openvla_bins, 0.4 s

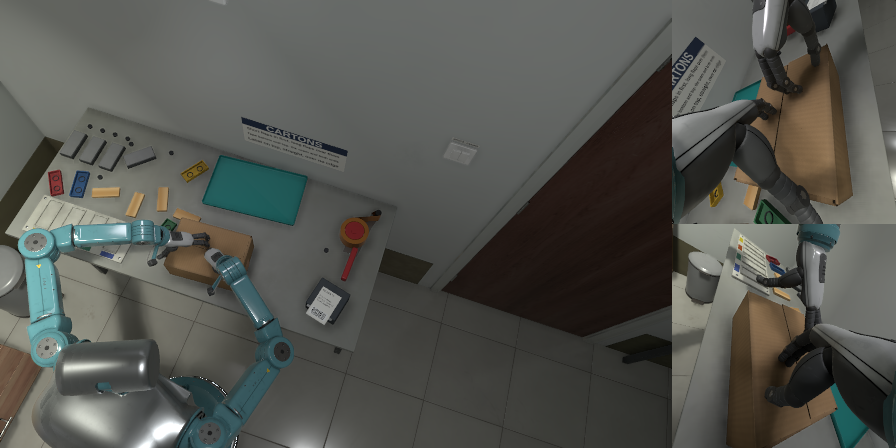R -405 148 1695, -9 40 91, -61 -75 27, 45, tips 14 17 124, 21 77 125, 4 78 126. L -526 94 1718, -18 43 88, -90 28 -32, 96, tips 16 37 107, 24 -127 109, 3 -131 107. Base. Camera 1758, 8 -40 -91

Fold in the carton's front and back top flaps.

151 137 68 128 128 128 120 129 128 129 128 128 128 128 128 128 134 100 74 128 128 128 255 128 128 128 127 127 127 128 128 128 128 128 128
